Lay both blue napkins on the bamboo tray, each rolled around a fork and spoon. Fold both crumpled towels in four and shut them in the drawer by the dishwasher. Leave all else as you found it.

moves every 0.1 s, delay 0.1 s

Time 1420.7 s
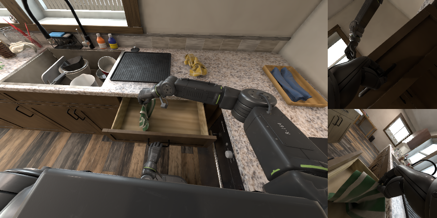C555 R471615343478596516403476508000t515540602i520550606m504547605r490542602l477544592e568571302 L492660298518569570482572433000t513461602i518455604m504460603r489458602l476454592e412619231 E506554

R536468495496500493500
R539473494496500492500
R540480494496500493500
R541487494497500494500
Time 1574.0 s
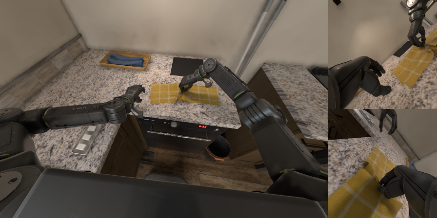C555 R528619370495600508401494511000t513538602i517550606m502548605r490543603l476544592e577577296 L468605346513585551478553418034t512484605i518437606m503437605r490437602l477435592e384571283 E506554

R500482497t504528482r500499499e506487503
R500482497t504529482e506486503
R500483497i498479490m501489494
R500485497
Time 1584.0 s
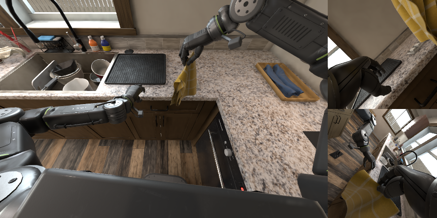C555 R519559346495599516402492516000t515538603i519549606m502548605r489542603l477544592e598536288 L468605346513585551478552418034t512484605i518437606m503437605r490437602l477435592e384571286 E506554

B495488531
B496491524
B497494517
B498496510
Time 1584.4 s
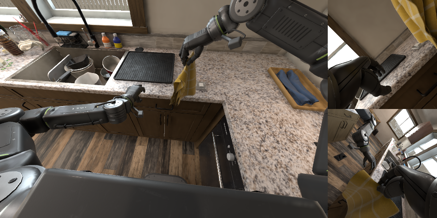C555 R519559346495599516402492516000t515538603i519549606m502548605r489542603l477544592e597536288 L468605346513585551478552418034t512484605i518437606m503437605r490437602l477435592e384571284 E506554

hold
hold
hold
hold
hold
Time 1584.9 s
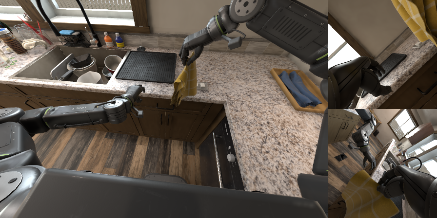C555 R519559346495599516402492516000t515538603i519549606m502548605r489542603l477544592e598536289 L468605346513585551478552418034t512484605i518437606m503437605r490437602l477435592e384571283 E506554

hold
hold
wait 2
L504507498502500500500
L509515497503501499500
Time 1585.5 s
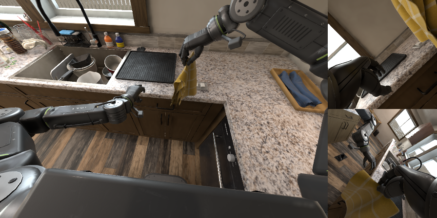C555 R519559346495599516402492516000t515538603i519549606m502548605r489542603l477544592e598536289 L468605346513585551478552418034t512484605i518437606m503437605r490437602l477435592e384571283 E506554

L516527496506501498500
L521536496507501498500i500501500m500501500r500501500l500501500
L524541495508501498500
L526542495508502498500t501499500e524534505
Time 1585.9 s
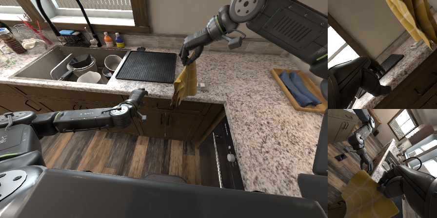C555 R519559346495599516402492516000t515538603i519549606m502548605r489542603l477544592e598536289 L472612345515582555478557421034t512484605i518437606m503437605r490437602l477435592e388577284 E506554

L527541496508502498500m500501500e526533505
L527541497507502498500i500501500r500501500l500501500e527532504
L527540499506501498500t500499500m500501500e529531503
L527538502506501498500t500498500i500502500m500502500r500502500l500502500e531529503
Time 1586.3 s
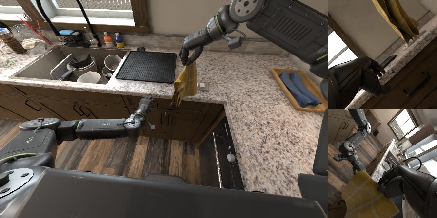C555 R519559346495599516402492516000t515538603i519549606m502548605r489542603l477544592e598536289 L481626345518577562478564427033t513483605i518438606m503438605r490438602l477436592e396589286 E506554

L528537506505501498500t500495499i500503499m500501500e534527505
L529536510505501499500t500498500i500502500m500502500l500502500e536525506
L528533513504500499500i500501500r500501500
L525528514503500499500m501500500
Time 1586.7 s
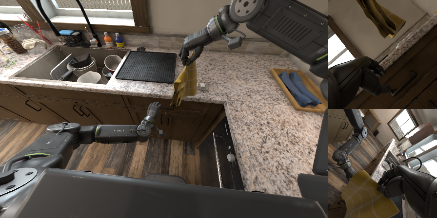C555 R519559346495599516402492516000t515538603i519549606m502548605r489542603l477544592e597536289 L490639347520572566479569431027t513480604i518441605m503440605r490440602l477438592e406598287 E506554

L520521512502500499500m500501500
L514515509
L508508505
hold
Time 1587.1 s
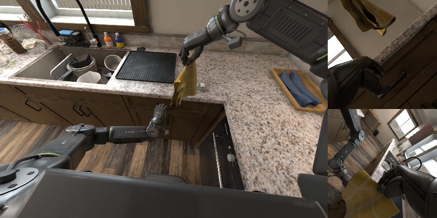C555 R519559346495599516402492516000t515538603i519549606m502548605r489542603l477544592e597536289 L498647351521570568479571433027t513481605i518441605m503441605r490440602l476439592e416604288 E506554

L501500500
hold
hold
L501506506
L503512513501500500500
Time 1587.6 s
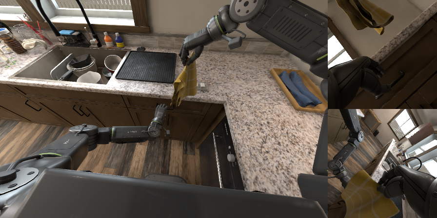C555 R519559346495599516402492516000t515538603i519549606m502548605r489542603l477544592e597536289 L499648352521570568480571433027t513481605i518441605m503441605r490440602l476439592e417604288 E506554

L504517518
L505517518
L503512512
hold
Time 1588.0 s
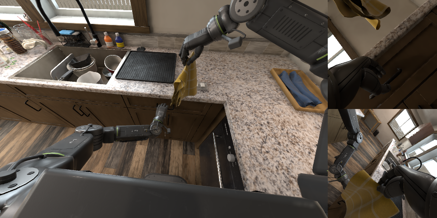C555 R519559346495599516402492516000t515538603i519549606m502548605r489542603l477544592e597536289 L500654358521569569480572434027t513481605i518441605m503441605r490440602l476439592e422605289 E506554

L500501501
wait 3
L500500500
L501502501
L501503502
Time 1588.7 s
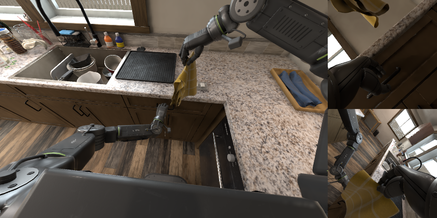C555 R519559346495599516402492516000t515538603i519549606m502548605r489542603l477544592e597536289 L500655359521569569480572434027t513481605i518441605m503441605r490440602l476439592e424606289 E506554

L501504503
L501505504
L502505504
L502505504e508499504
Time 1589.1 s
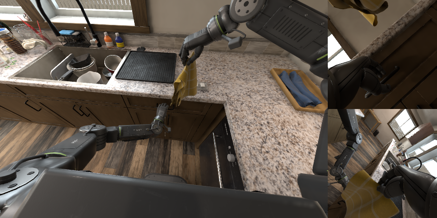C555 R519559346495599516402492516000t515538603i519549606m502548605r489542603l477544592e597536289 L501656360521569569480572434027t513481605i518441605m503441605r490440602l476439592e425606289 E506554

L501504504
L501504504
L501504504
L501503503
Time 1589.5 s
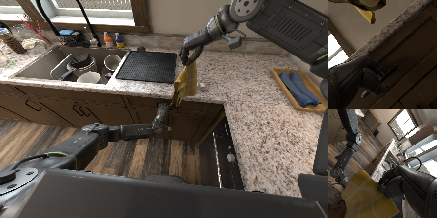C555 R519559346495599516402492516000t515538603i519549606m502548605r489542603l477544592e597536289 L501658362521569569480572434027t513481605i518441605m503441605r490440602l476439592e427606290 E506554

hold
L500500500
hold
hold
Lt500497500i500502500r500502500l500502500
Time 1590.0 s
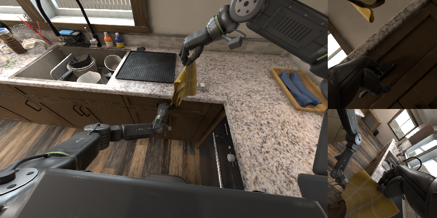C555 R519559346495599516402492516000t515538603i519549606m502548605r489542603l477544592e597536289 L502659363521569569480572434027t513481605i518441605m503441605r490440602l476439592e429606291 E506554

Lt500492498i500504499m500502499
Lt500496500i500504500m500504500r500504500l500504500
Lt501491498i500505499m500503500
Lt500502501i500500501m500500501
Lt500498500i500503500m500504500r500504500l501504500
